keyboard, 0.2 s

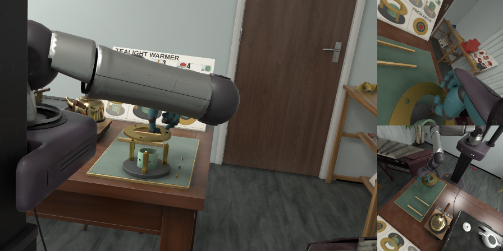R -30 388 1212, 11 99 4, 69 -10 72, 12, tips 19 28 108, 18 64 108, 6 45 63, -10 43 56, -22 41 51. Camera 1271, 3 28 96, 99 -11 0

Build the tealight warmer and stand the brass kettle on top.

> s13 q3 x12
